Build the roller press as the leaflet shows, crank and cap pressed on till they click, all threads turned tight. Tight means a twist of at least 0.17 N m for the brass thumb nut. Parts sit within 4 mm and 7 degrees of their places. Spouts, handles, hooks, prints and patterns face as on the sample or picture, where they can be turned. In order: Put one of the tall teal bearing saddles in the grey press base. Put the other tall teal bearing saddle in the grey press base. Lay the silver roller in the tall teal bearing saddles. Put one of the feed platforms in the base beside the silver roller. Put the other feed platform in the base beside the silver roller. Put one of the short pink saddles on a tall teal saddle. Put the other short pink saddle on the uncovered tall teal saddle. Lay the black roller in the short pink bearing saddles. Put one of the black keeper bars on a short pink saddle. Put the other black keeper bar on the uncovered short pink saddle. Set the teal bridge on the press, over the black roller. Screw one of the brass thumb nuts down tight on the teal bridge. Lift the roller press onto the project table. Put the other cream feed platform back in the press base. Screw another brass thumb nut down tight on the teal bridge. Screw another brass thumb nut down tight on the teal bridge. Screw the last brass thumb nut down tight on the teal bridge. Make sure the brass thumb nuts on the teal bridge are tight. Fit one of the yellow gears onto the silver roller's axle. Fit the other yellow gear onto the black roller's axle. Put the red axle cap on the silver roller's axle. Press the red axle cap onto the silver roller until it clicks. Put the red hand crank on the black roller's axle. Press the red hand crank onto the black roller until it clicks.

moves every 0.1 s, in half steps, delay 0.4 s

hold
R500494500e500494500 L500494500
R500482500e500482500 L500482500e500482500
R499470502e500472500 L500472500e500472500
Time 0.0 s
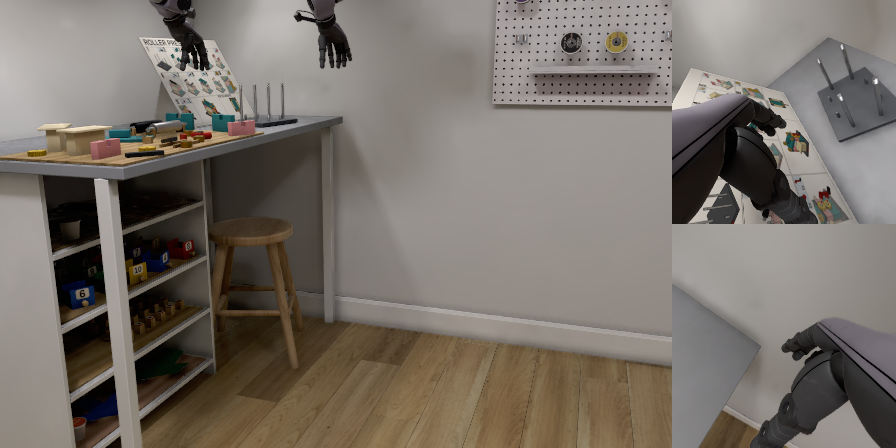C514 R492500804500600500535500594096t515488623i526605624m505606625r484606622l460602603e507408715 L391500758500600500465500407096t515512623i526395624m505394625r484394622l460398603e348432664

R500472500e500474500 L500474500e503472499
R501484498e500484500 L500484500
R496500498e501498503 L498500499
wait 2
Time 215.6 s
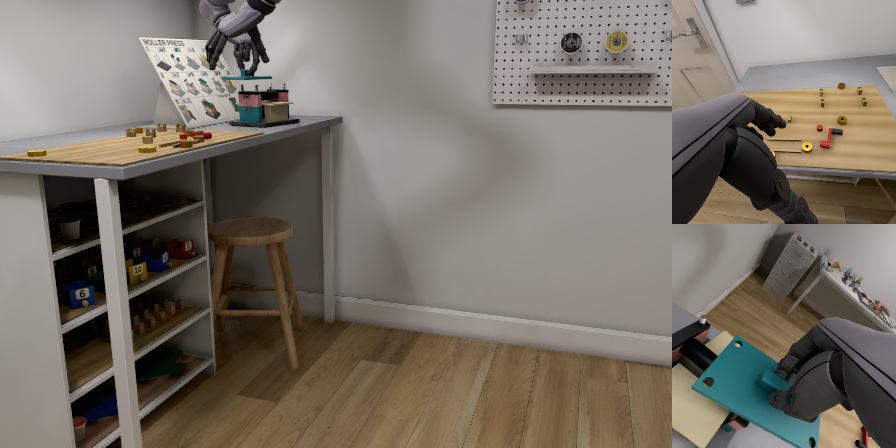C514 R433504766500600499588499453011t514533624i521559626m505559625r488542556l472540551e475428800 L443495639501591542600497504096t515512623i526395624m505394625r484394622l460398603e541423637

hold
hold
hold
Rt506529488r500501500l500501500
hold
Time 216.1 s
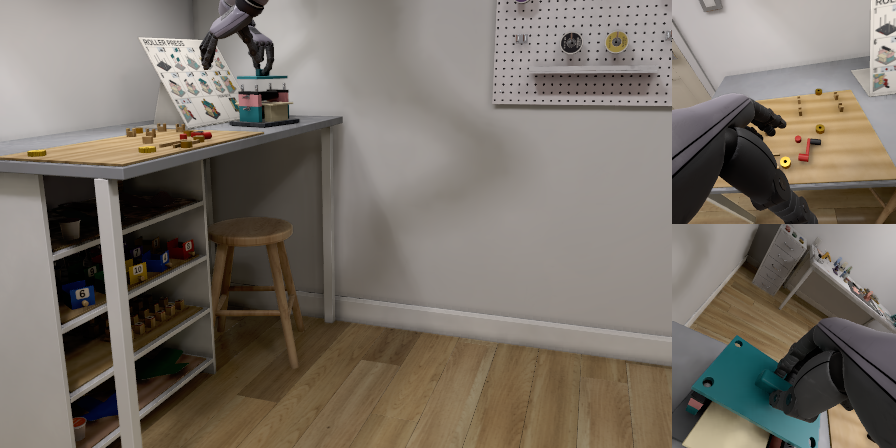C514 R440504777500600499584499445011t514533624i521559626m505559625r488542556l472540551e489428809 L438495650505591542600497495096t515512623i526395624m505394625r484394622l460398603e535423639

hold
R502506501
R504512500
R503508499502500501500
R501502498
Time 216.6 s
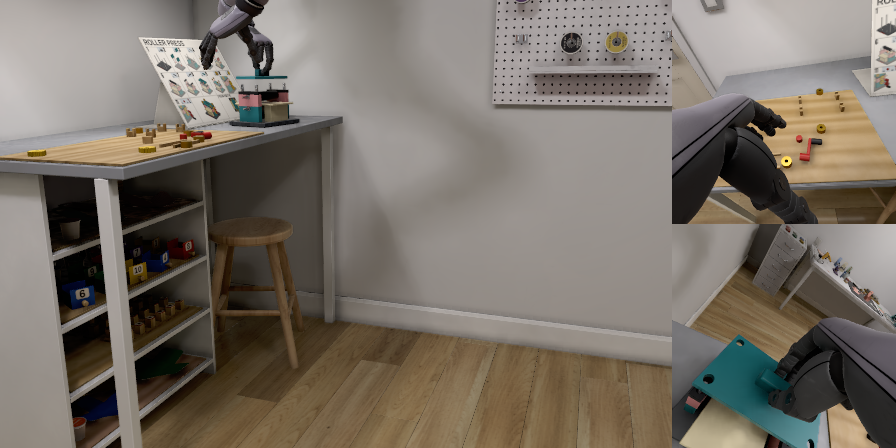C514 R440504777500600499584499445011t516533624i521559626m505558625r488543556l472541551e489428809 L438495650505591542600497495096t515512623i526395624m505394625r484394622l460398603e535423639

hold
hold
hold
R499504502501494498500
R500508500502490496500t503529487
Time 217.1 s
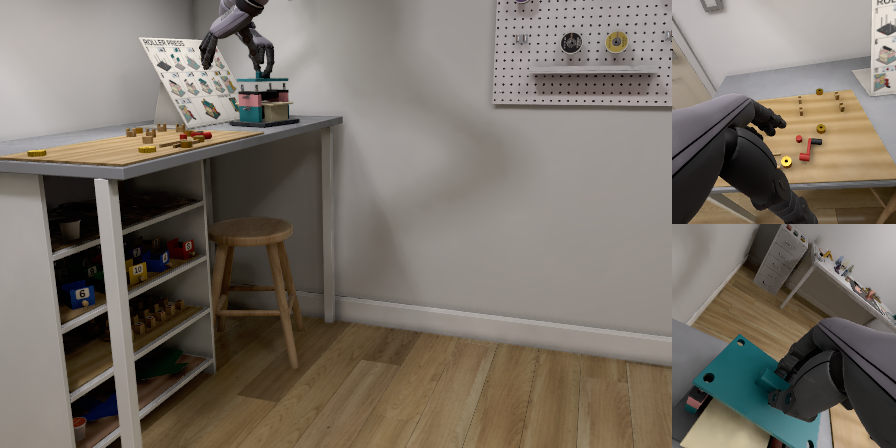C514 R441505777500600500584500445011t516533624i521559626m505558625r488543556l472541551e490429806 L438495650505591542600497495096t515512623i526395624m505394625r484394622l460398603e535423639

R501510498502494496500
R500510500
R500510500
R501510498
R500510500
R499510502
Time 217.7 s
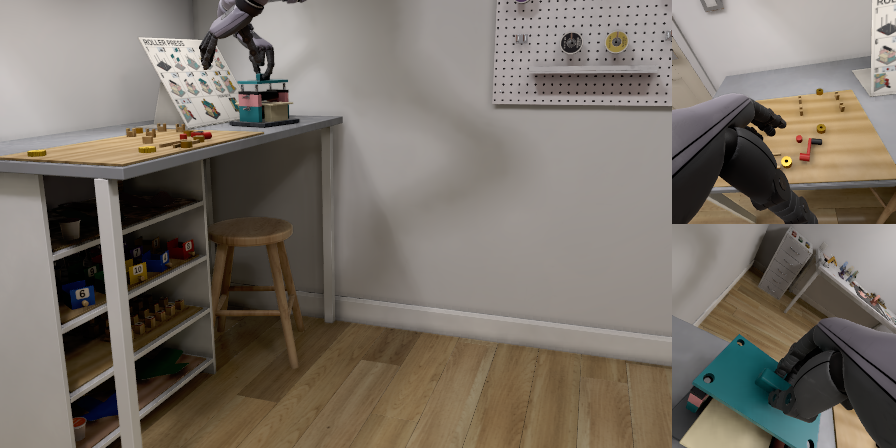C514 R441507777502600501586499449010t515533624i521559626m505559625r488543556l472541551e490433801 L438495650505591542600497495096t515512623i526395624m505394625r484394622l460398603e535423639

R500508500
R500508500
R500510500
R500508500
R500504500
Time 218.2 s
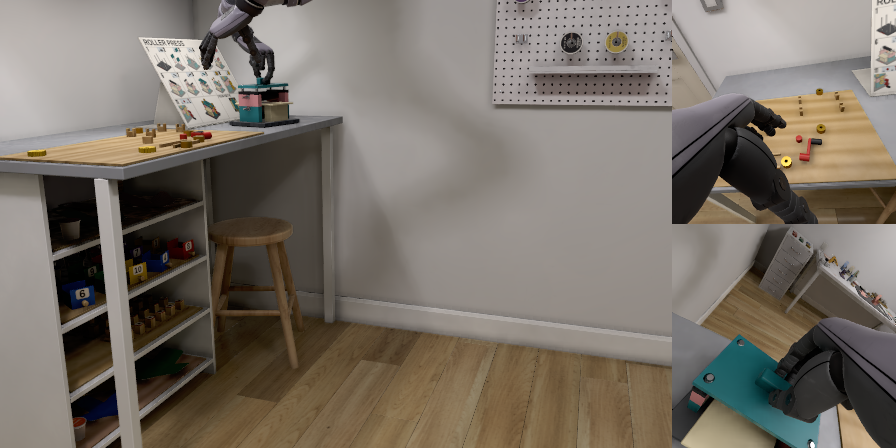C514 R441510777502600501586499449010t515533624i521559626m505559625r488543556l472541551e490434798 L438495650505591542600497495096t515512623i526395624m505394625r484394622l460398603e535423639

hold
hold
R500500500t502522492i499487495m500491496
Rt501508498i500496499m500497499
Rt500499500i500501500m500501500
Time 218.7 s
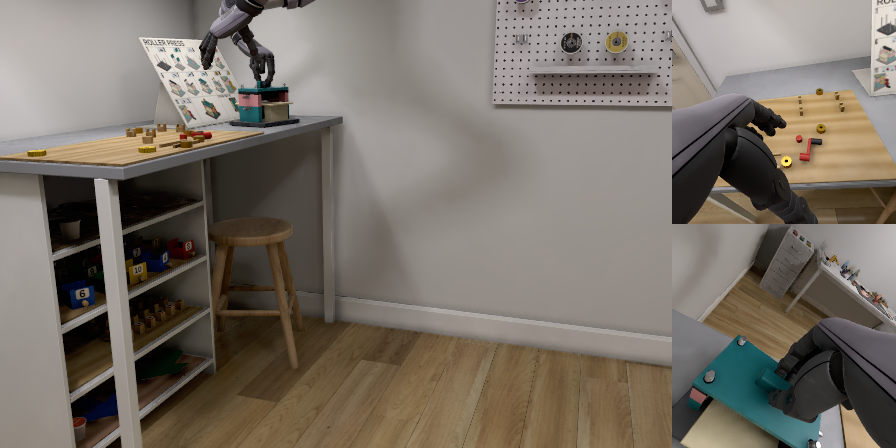C514 R441513777502600501586499449010t515533624i521559626m505559625r488543556l472541551e490436797 L438495650505591542600497495096t515512623i526395624m505394625r484394622l460398603e535423639

hold
Ri500501500m500501500
Rt500500499
Rt500498500i500503500m500503500
Rt500494500i501508499m500507500r500499503l500499502
Rt500491500i501509499m500509500r500499505l501498505
Rt500494500r500499505l501498506
Rr500499505l500498505
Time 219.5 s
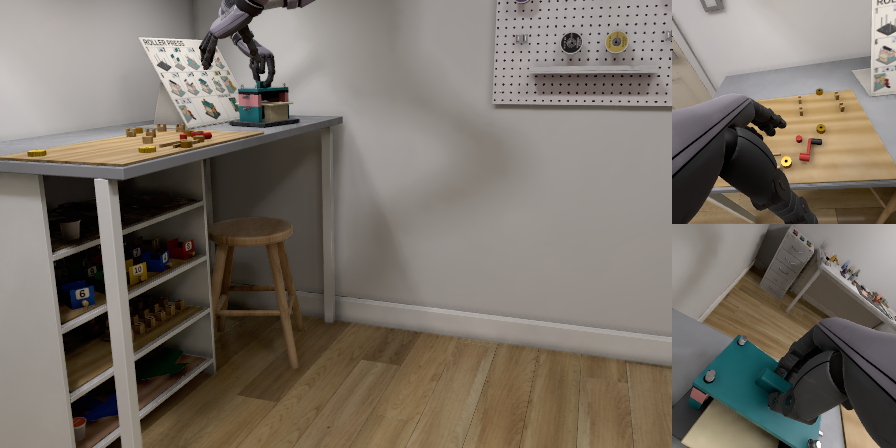C514 R441513777502600501586499449015t515531624i522561626m505561626r488543556l472541551e490436796 L438495650505591542600497495096t515512623i526395624m505394625r484394622l460398603e535423639

Rr500499504l500499503
Rr500499504l500500502
Rt500501500
Rl500500501
R500498500
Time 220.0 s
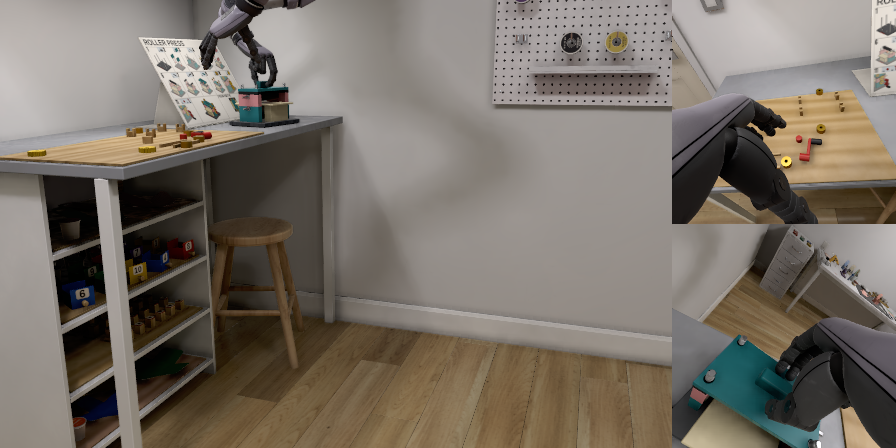C514 R441513777502600501586499449033t515523624i523571625m505570626r489541563l473538558e490436796 L438495650505591542600497495096t515512623i526395624m505394625r484394622l460398603e535423639

R500494500t500498500i500502500m500502500
R500468500t500494500i500505500m500506500
R500446500
R500460500i500503500
R500486500
hold
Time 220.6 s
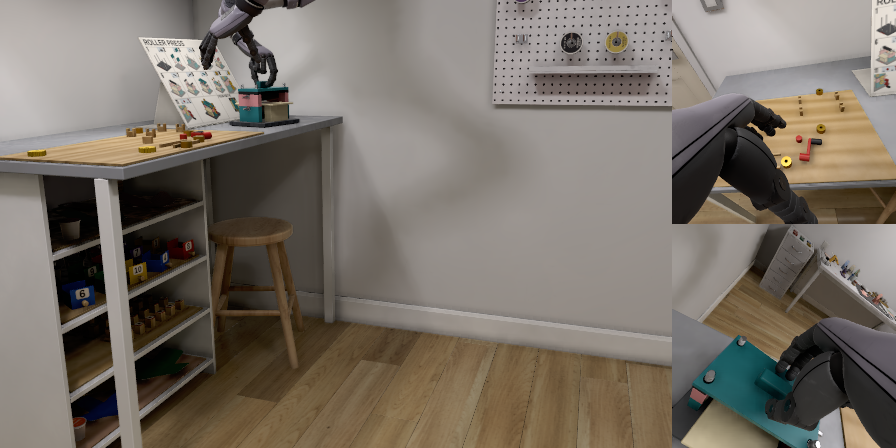C514 R441512777502600501586499449033t515523624i523571625m505571626r489540566l473538559e490435797 L438495650505591542600497495096t515512623i526395624m505394625r484394622l460398603e535423639

hold
B500501500
B498507500
B495519500
B492532500
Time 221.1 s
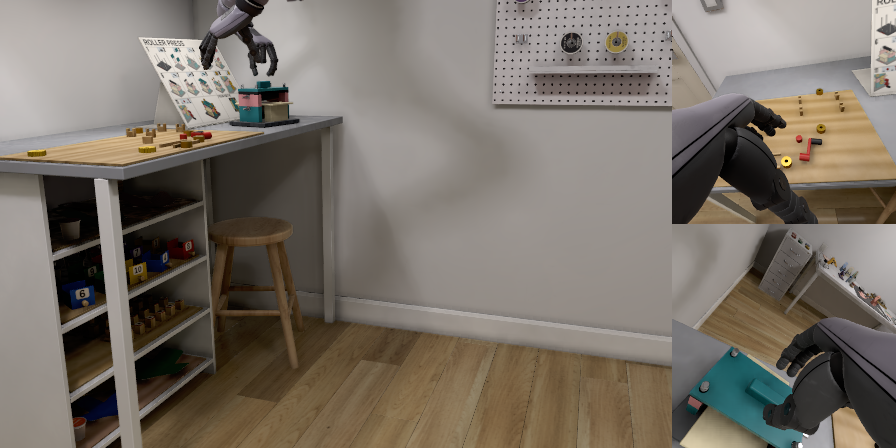C514 R441504777502600501586499449043t515518624i523576625m505576626r489540566l473538559e490431803 L438495650505591542600497495096t515512623i526395624m505394625r484394622l460398603e535423639

B489544500
B486553501
B484559501
B484561500
B484561500
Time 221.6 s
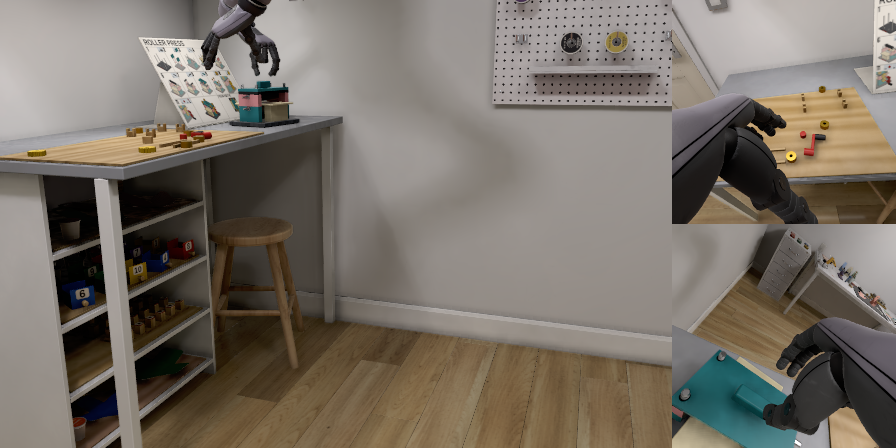C514 R444504770502600501586499449043t515518624i523576625m505576626r489540566l473538559e493431797 L441495644505591542600497495096t515512623i526395624m505394625r484394622l460398603e538423632

B485557500
B487549500
B490538500
B493527500
B496513500
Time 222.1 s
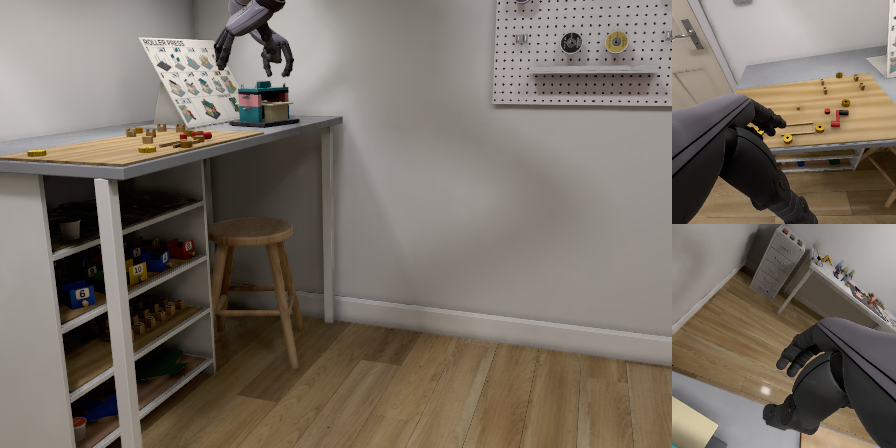C514 R457505741502600501586499449043t515518624i523576625m505576626r489540566l473538559e506431768 L454495614505591542600497495096t515512623i526395624m505394625r484394622l460398603e551423603

hold
hold
hold
hold
R496500498500502500500
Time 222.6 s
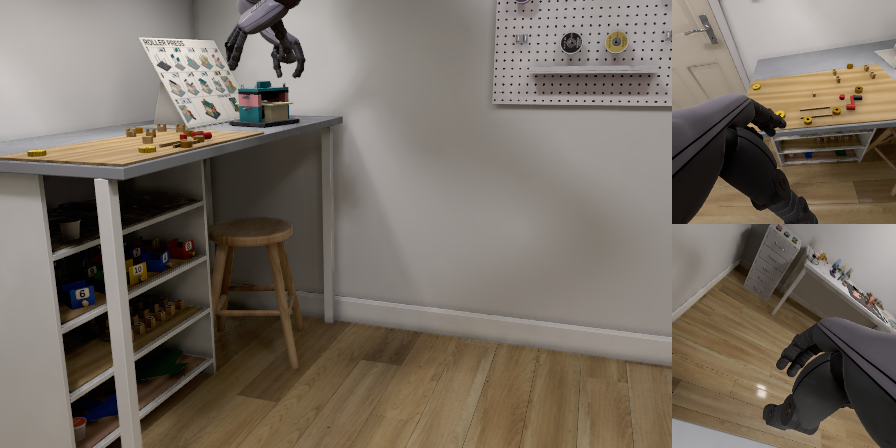C514 R465505723502600501586499449043t515518624i523576625m505576626r489540566l473538559e514431750 L462495596505591542600497495096t515512623i526395624m505394625r484394622l460398603e559423585

R481502488500510500500
R461506476500522500500
R436516462500534500500
R421528452499542502500
R414534449499546502500
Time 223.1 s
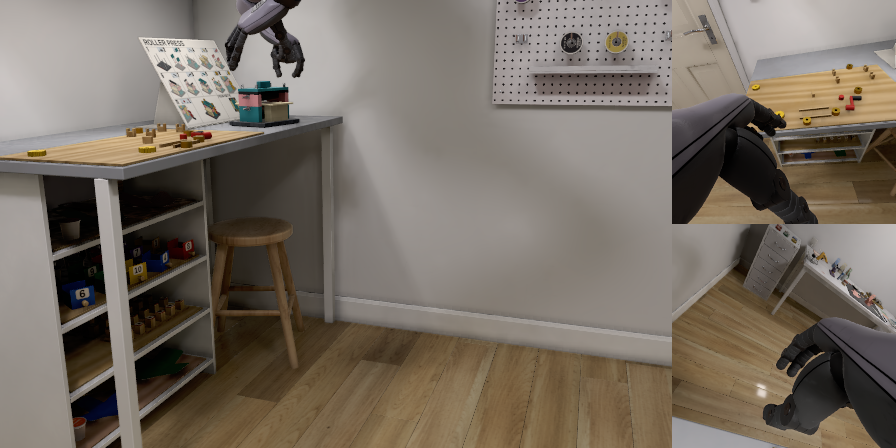C514 R464505724502600501585499448043t515518624i523576625m505576626r489540566l473538559e514431750 L462495597505591542600497495096t515512623i526395624m505394625r484394622l460398603e559423586

R412534448499548502500
R410534447501548503500
R413534446501548503500
R415534447499548502500
R412534448499548502500
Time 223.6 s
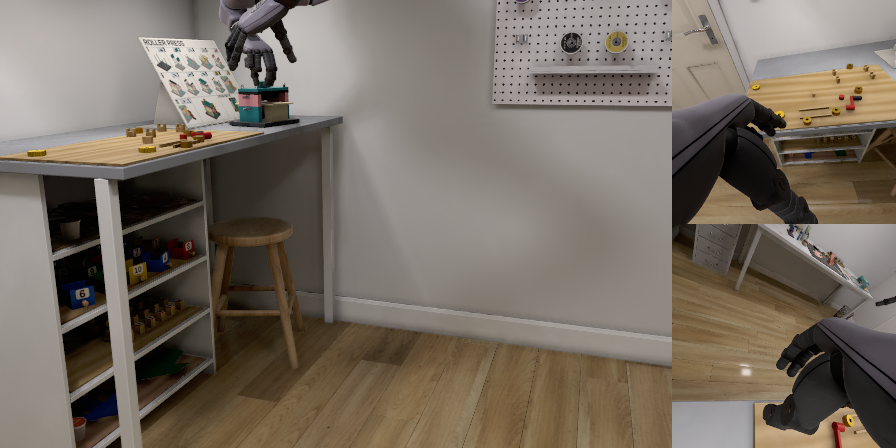C514 R445511712502600501562499422043t515518624i523576625m505576626r489540566l473538559e504441742 L462495597505591542600497495096t515512623i526395624m505394625r484394622l460398603e559423586

R410534447501548503500
R412534448501548503500
R421532452501544503500
R431528459501538503500
R443524465501532503500
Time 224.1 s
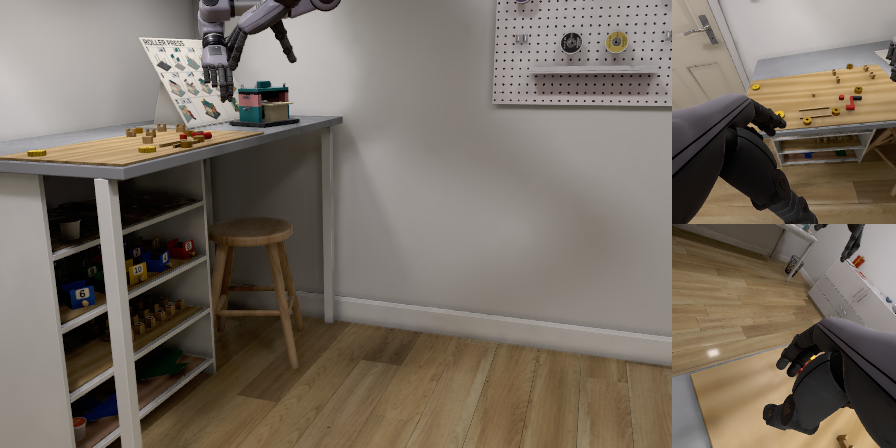C514 R421520698502600500522500402043t515518624i523576625m505576626r489540566l473538559e490451727 L462495597505591542600497495096t515512623i526395624m505394625r484394622l460398603e559423586

R457520474501524503500
R476516486501514503500
R490514493
R498508499500502500500
hold
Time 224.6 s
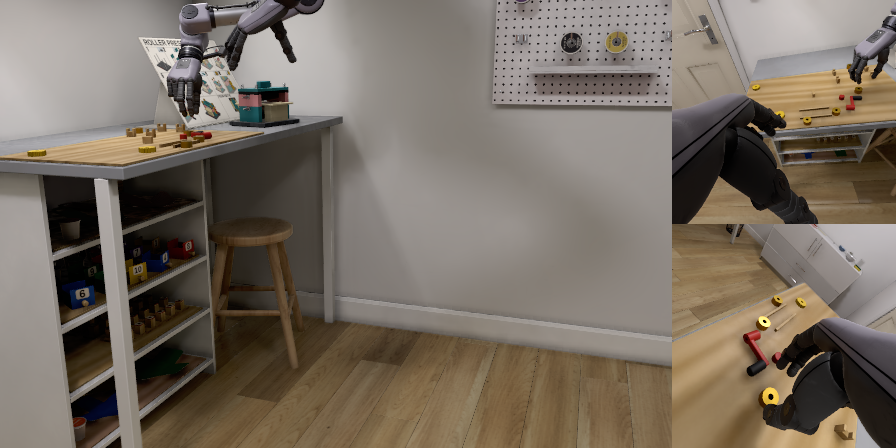C514 R402528686501600500486500401043t515518624i523576625m505576626r489540566l473538559e479455713 L462495597505591542600497495096t515512623i526395624m505394625r484394622l460398603e559423586

hold
hold
R499518502
R499534502
R500538500
R500536500501500503500t500502500i500499500m500498500
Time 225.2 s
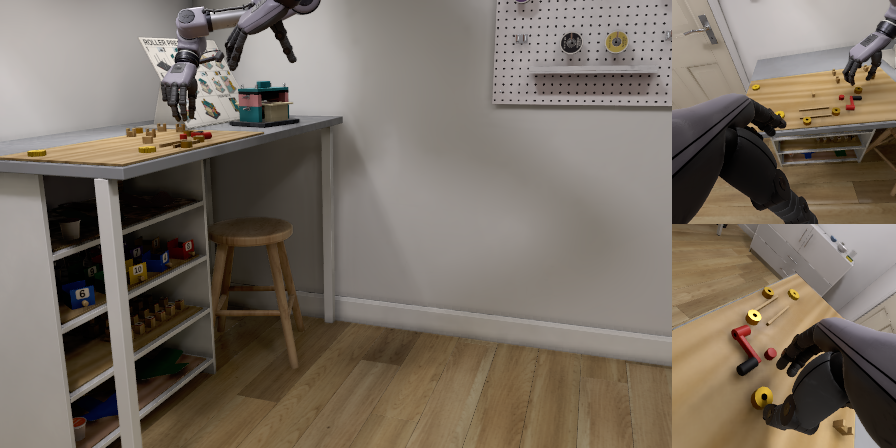C514 R400530685500600500481500402043t515518624i523576625m505576626r489540566l473538559e477455711 L462495597505591542600497495096t515512623i526395624m505394625r484394622l460398603e559423586

R499528502t500506500i500495500m500494500
R500520500
Rt500504500i500495500m500494500
R500502500t500504500i500495500m500494500
Ri500495500m500494500
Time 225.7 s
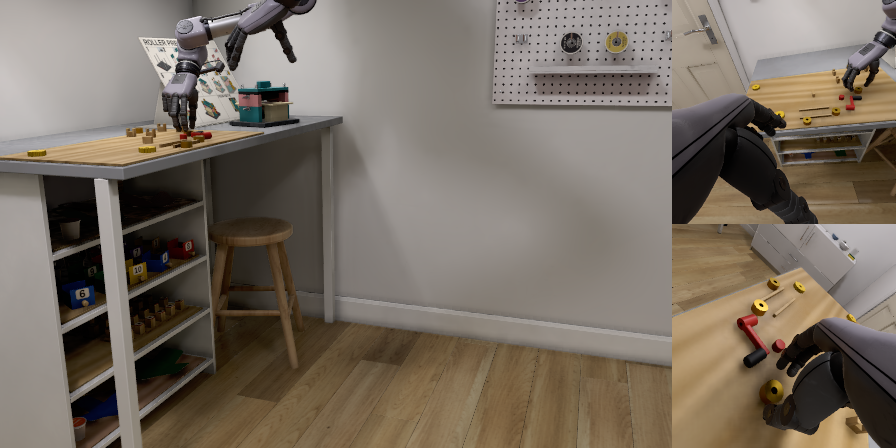C514 R400538685500600500481500402043t515518624i523576625m505576626r489540566l473538559e474455710 L462495597505591542600497495096t515512623i526395624m505394625r484394622l460398603e559423586

Rt500504500i500495500m500494500
Rt500504500i500495500m500494500
Rt500504500i500495500m500494500
Rt500501500i500499500m500499499
Rt500507498i500498499m500497498r500500499
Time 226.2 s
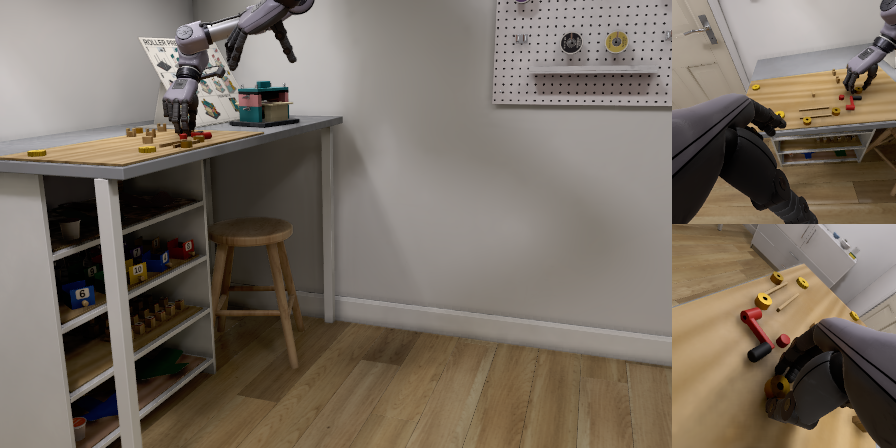C514 R400541685499600500481500402027t515525624i522568625m505566626r489540566l473538559e473455710 L462495597505591542600497495096t515512623i526395624m505394625r484394622l460398603e559423586

R500496500t501513496i500495498m500495497r500500497l500500497
R500478500t501517495i499492498m500493497
R498458504500498500500t501515496r500500497
R492446530500488500500i499491498m500492497r500500497l500500498
R485442557500476500500l500500498
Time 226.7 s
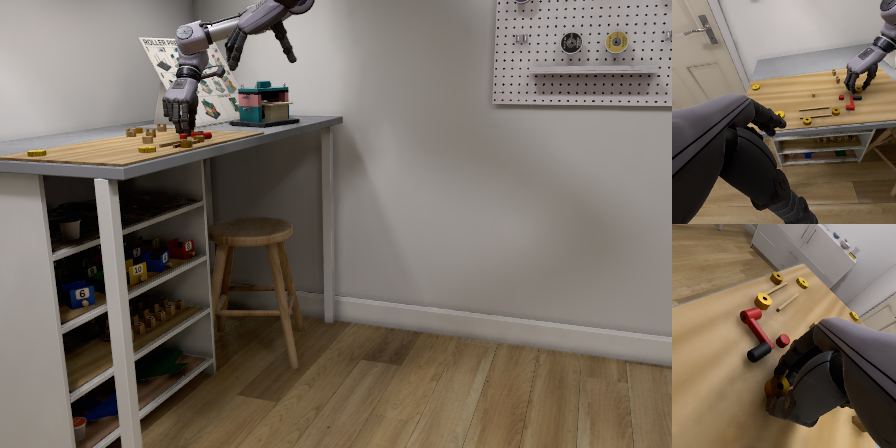C514 R400541685499600500481500402021t515527625i522565626m505561625r489540566l473538559e473455710 L462495597505591542600497495096t515512623i526395624m505394625r484394622l460398603e559423586

R477446582502468501500t502515496r500500497l500500498
R475454592502462501500l500501498
R475460595500462500500r500501497l500501498
R475462597500462500500
R474462599501460503500r500501498l500501498
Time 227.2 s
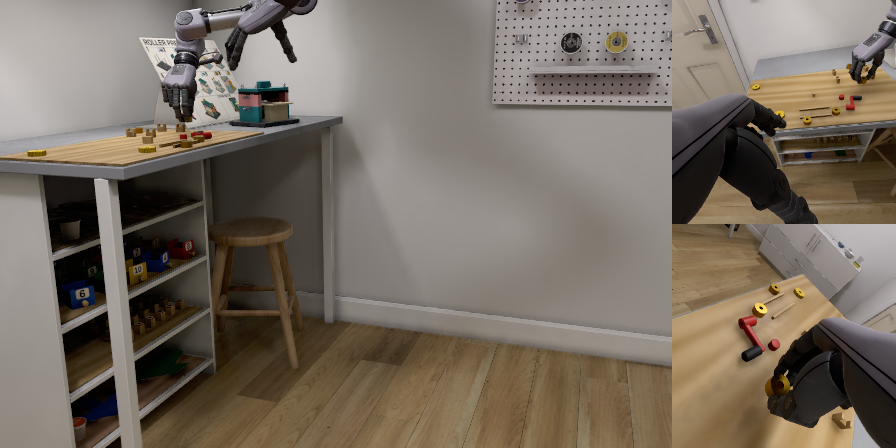C514 R399530691499600501490501401019t515528624i522564626m505561625r489540561l473538555e473454716 L462495597505591542600497495096t515512623i526395624m505394625r484394622l460398603e559423586

R474460599501460503500
R476460599502460501500
R474460599502460501500i499492497r500501499l500501499
R474460599502462501500
R476462593504462502500
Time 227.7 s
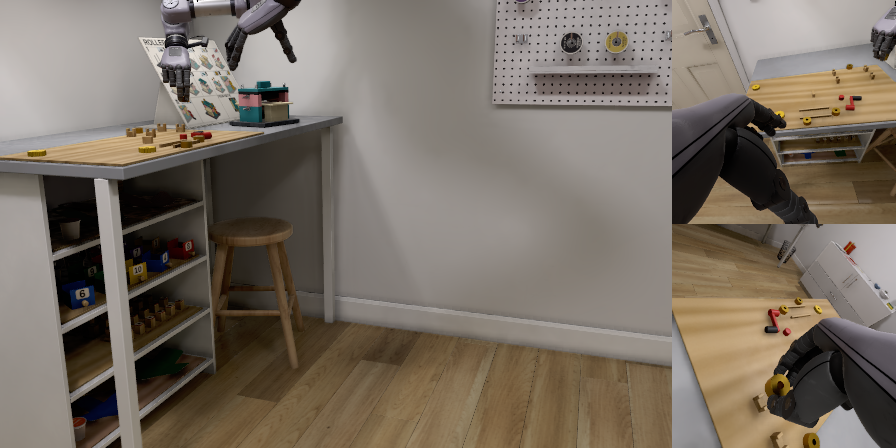C514 R391519716497600501525502403019t515528624i522564626m505561625r488542557l473539552e460449736 L462495597505591542600497495096t515512623i526395624m505394625r484394622l460398603e559423586

R478464590504464502500
R480468577502468501500
R483478565503474499500
R484486555503478499500
R489494537502484501500
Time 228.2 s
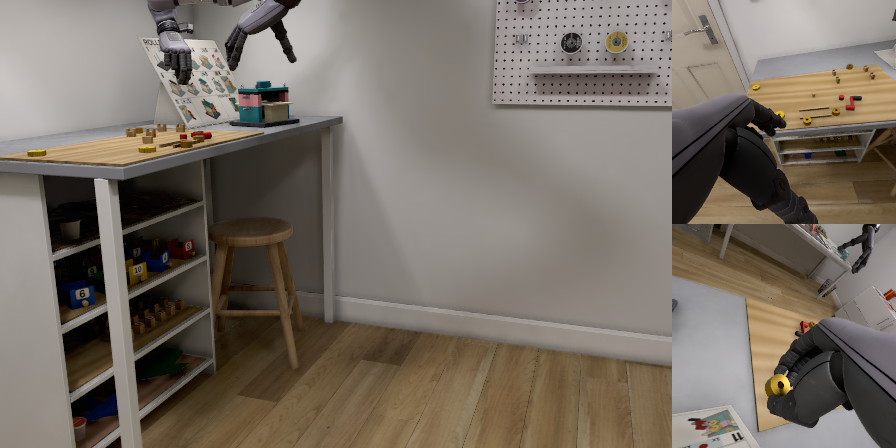C514 R385508743494600501558504419019t515528624i522564625m505561625r488543556l472540551e446440746 L462495597505591542600497495096t515512623i526395624m505394625r484394622l460398603e559423586

R495498524502490501500
R498502513
R498500504502498501500
hold
hold
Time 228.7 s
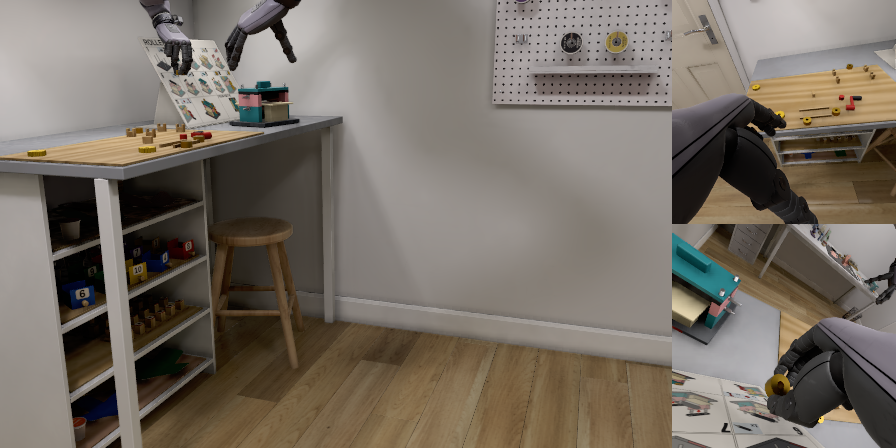C514 R380502759494600500575504435019t515528624i522564625m505561625r488543556l472540551e434433747 L462495597505591542600497495096t515512623i526395624m505394625r484394622l460398603e559423586

B499499499
B493497490
B481495473
B467492456
B457490443
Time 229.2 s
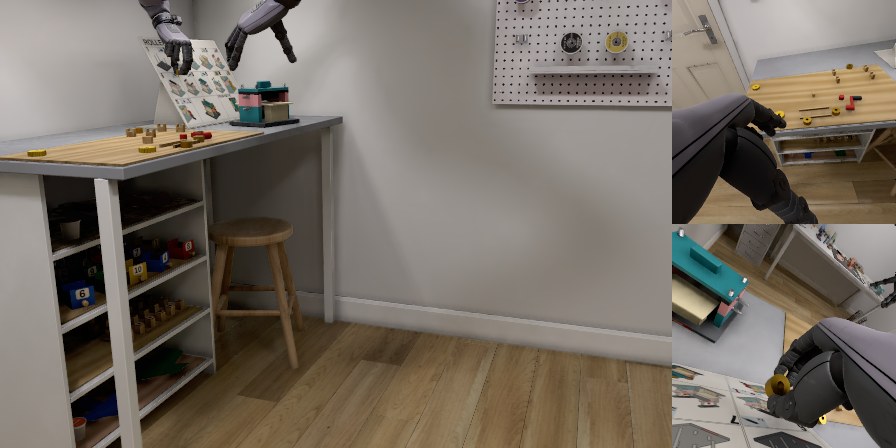C514 R380502761494600501577505436019t515528624i522564625m505561625r488543556l472540551e433433747 L462495597505591542600497495096t515512623i526395624m505394625r484394622l460398603e559423586

B454490438
B456490441
B463492451
B475494465
B489497484
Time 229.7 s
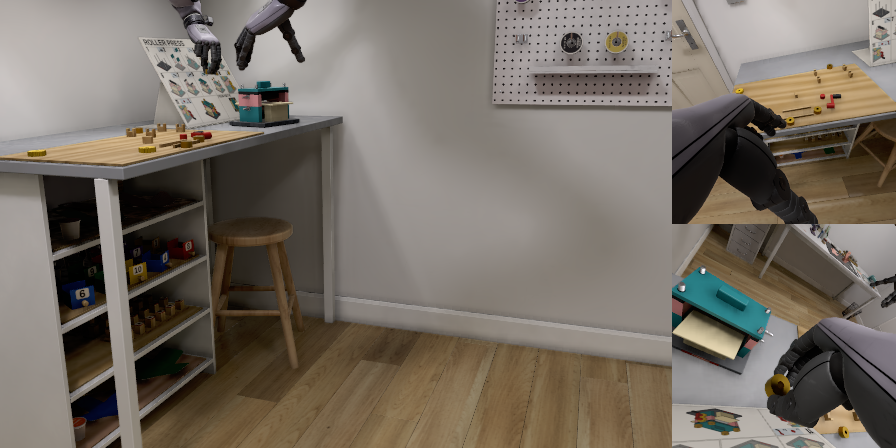C514 R405502778494600502569505428019t515528624i522564625m505561625r488543556l472540551e456433758 L467495606510591541599497483096t515512623i526395624m505394625r484394622l460398603e562423584

hold
hold
hold
hold
hold
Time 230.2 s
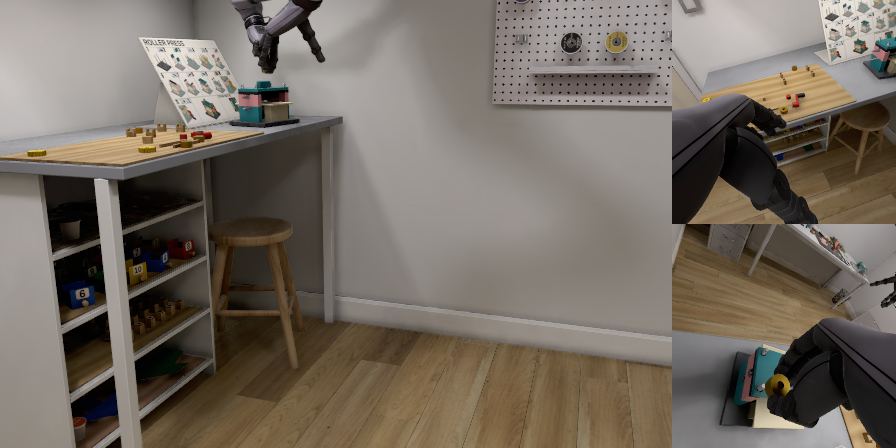C514 R442503797494600502557505418019t515528624i522564625m505561625r488543556l472540551e490433769 L477495617516591539595497468096t515512623i526395624m505394625r484394622l460398603e567423580

R513506495497498492500
R524510492495496487500
R517508493
R505502498499498497500
R500500500
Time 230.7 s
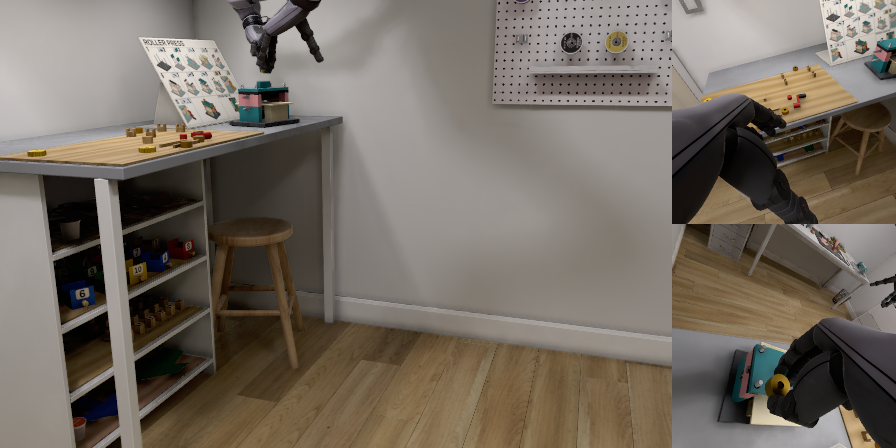C514 R441503796494600502557505418019t515528624i522564625m505561625r488543556l472540551e488433768 L476495616516591539595497469096t515512623i526395624m505394625r484394622l460398603e567423580

hold
hold
hold
R500502500
R502506501
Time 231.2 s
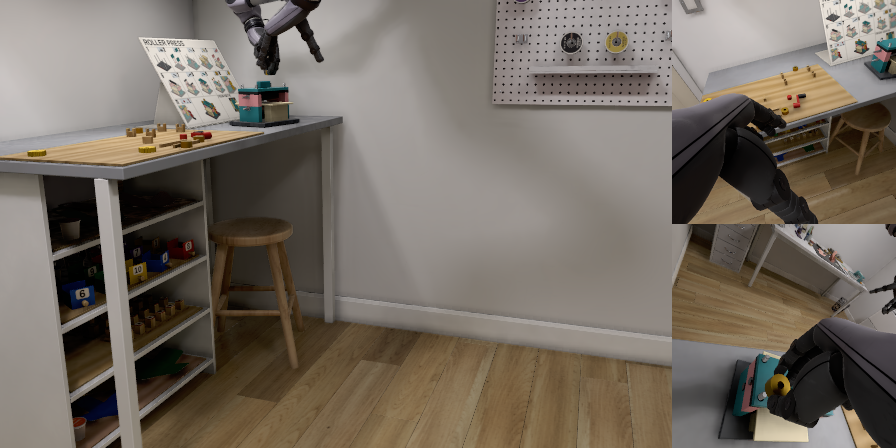C514 R444504795500600500559500419019t515528624i522564625m505561625r488543556l472540551e487433767 L476495616516591539595497469096t515512623i526395624m505394625r484394622l460398603e567423580

R499508502
R499510502
R499510502
R502510501
R500510500
R498512499
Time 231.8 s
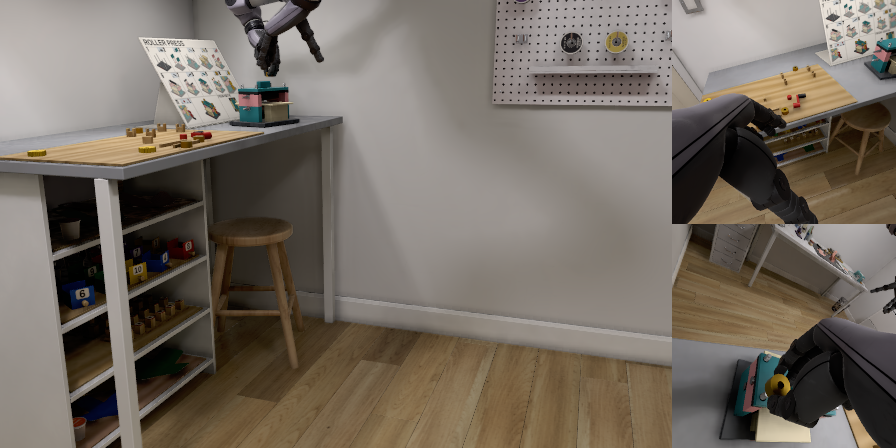C514 R444505795500600500559500419019t515528624i522564625m505561625r488543556l472540551e486433767 L476495616516591539595497469096t515512623i526395624m505394625r484394622l460398603e567423580

R497512501
R499512502
R500510500
R500510500
R500510500
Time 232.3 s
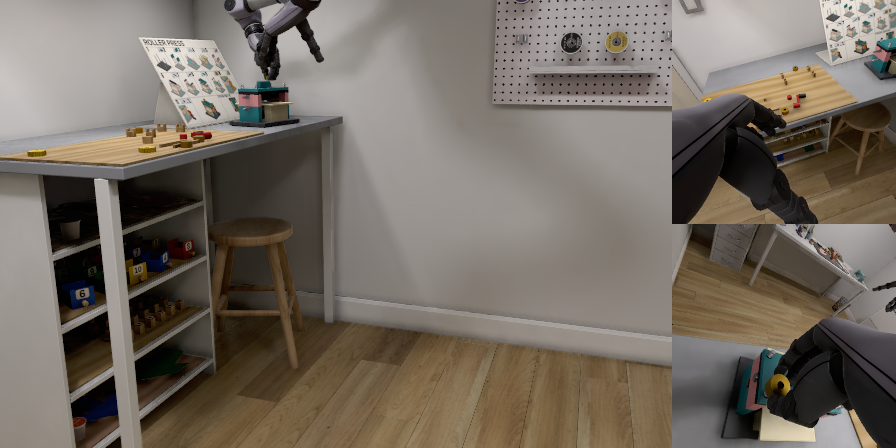C514 R444509795500600500559500419019t515528624i522564625m505561625r488543556l472540551e484433766 L476495616516591539595497469096t515512623i526395624m505394625r484394622l460398603e567423580

R500508500
R500506500
R500504500
hold
hold
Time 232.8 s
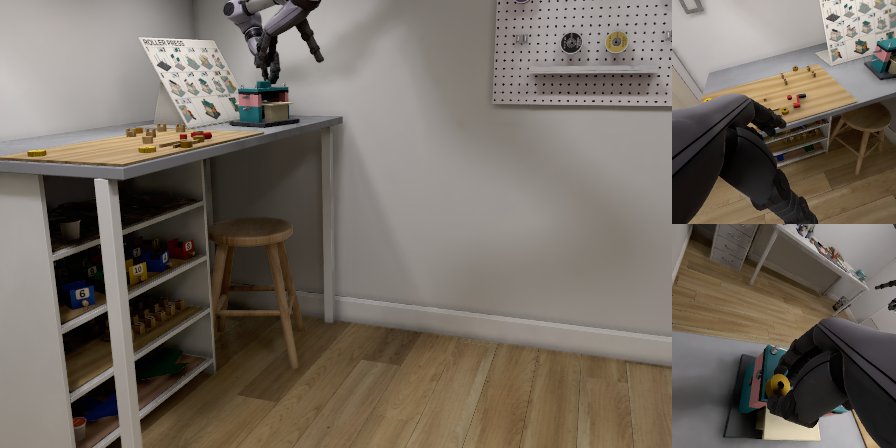C514 R444511795500600500559500419019t515528624i522564625m505561625r488543556l472540551e481432765 L476495616516591539595497469096t515512623i526395624m505394625r484394622l460398603e567423580

R501498503500546500500
R501498503500592500500
R503498504500610500500t503516496m500494498
R501498503500610500500
R501498503499612502500
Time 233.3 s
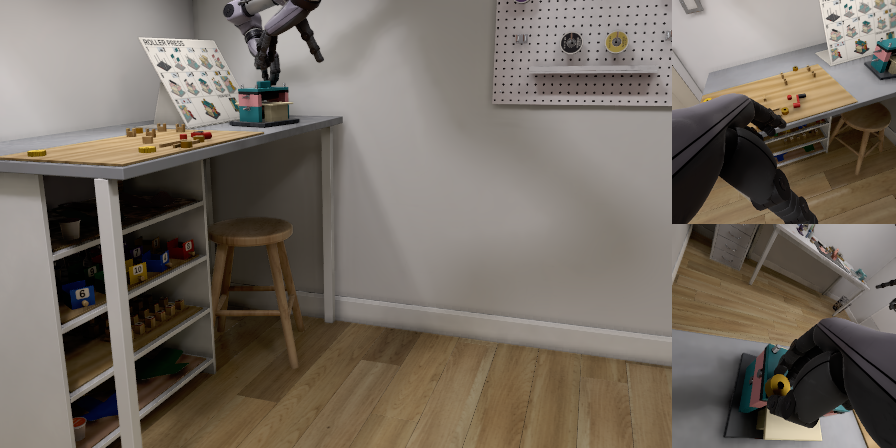C514 R444512795500600500556500417019t515528624i522564625m505560625r488543556l472540551e480432764 L476495616516591539595497469096t515512623i526395624m505394625r484394622l460398603e567423580

R502498501499614502500
R503498499499612502500
R503500499499610502500
R503500499499600502500
R503498499501590503500
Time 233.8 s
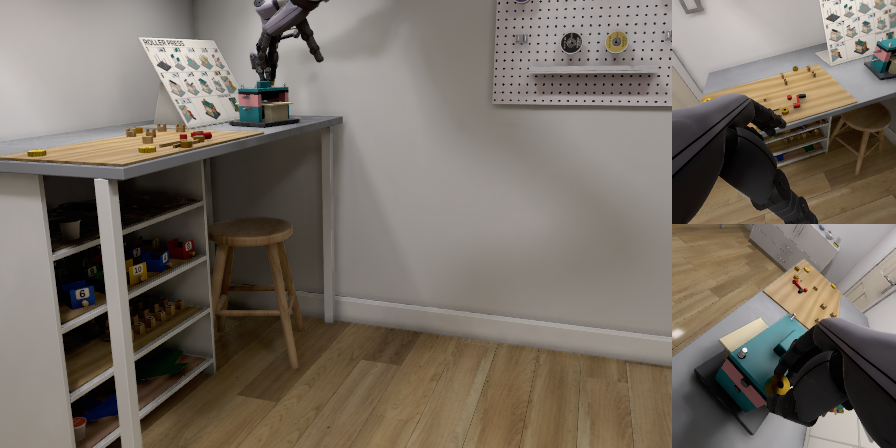C514 R444512796501600501460501408019t516529624i522565625m505561626r488543556l472540551e507432776 L476495616516591539595497469096t515512623i526395624m505394625r484394622l460398603e567423580

R501498498501582503500
R500498496501582503500t501514496i499490497m500493497
R500498496501582503500
R499498497501588503500
R499498497502592501500
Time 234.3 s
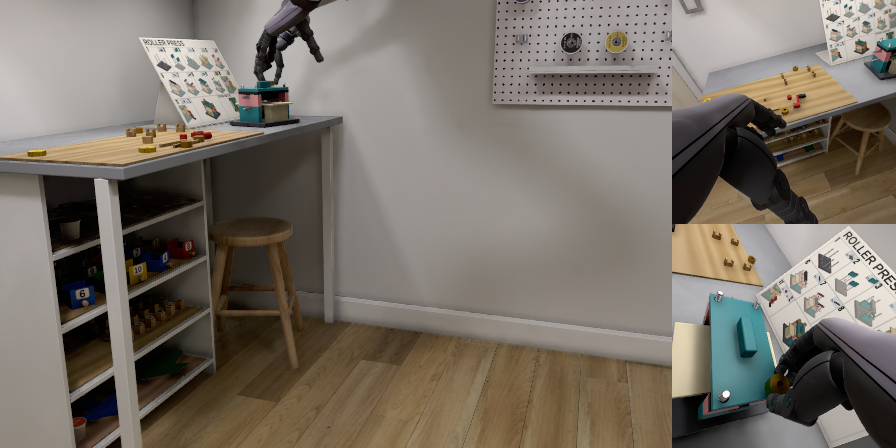C514 R444512796502600500403502476019t516529624i522565625m505561626r488543556l472540551e533428779 L476495616516591539595497469096t515512623i526395624m505394625r484394622l460398603e567423580

R497498496502596501500
R496498498504604502500
R496498498504610500500
R496498498503612499500
R496498498503614499500
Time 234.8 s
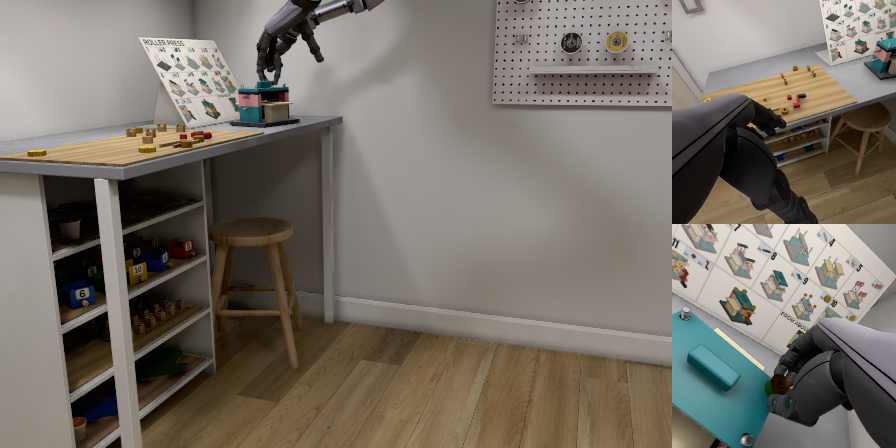C514 R444512796501600499415502553019t515529624i522564625m505561626r488543556l472540551e540438764 L476495617516591539595497469096t515512623i526395624m505394625r484394622l460398603e567423580

R496496498503612499500
R496496500501612498500
R496498500500610500500
R496496500501612498500t502509498i500495499m500496499
R496496500501612498500t501502500i500499500m500499500
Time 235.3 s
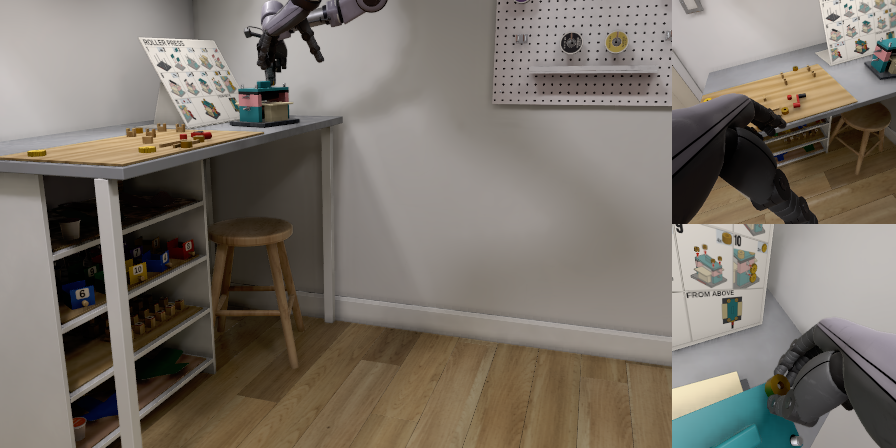C514 R445512795500600500500500600019t515528624i522564625m505561626r488543556l472540551e525450746 L476495616516591539595497469096t515512623i526395624m505394625r484394622l460398603e567423580

R496496500501596498500t500499500i500501500m500501500
R497496501501552498500
Rt500499500i500501500m500500499
Rt500499500i500501500m500500499
Rt500496500i500504500m500503499
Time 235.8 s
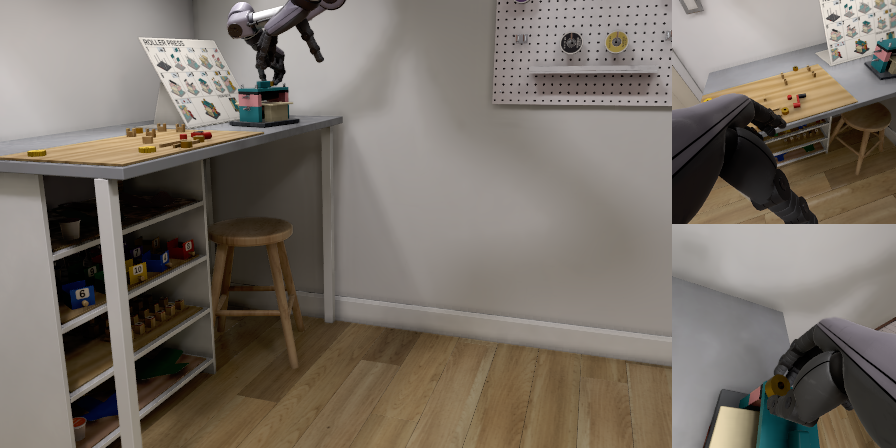C514 R444512795500600500584500554021t515528625i522565625m505562626r488543556l472540551e497448745 L476495616515591539595497469096t515512623i526395624m505394625r484394622l460398603e567423580

Rt500493500i501508500m500510499r500498504l500499503
Rm500511499r500499505l501498505
R498500499t501497500i500503500m500506500r500499505l501498506
R498500499500502500500r500499506l500499505
hold
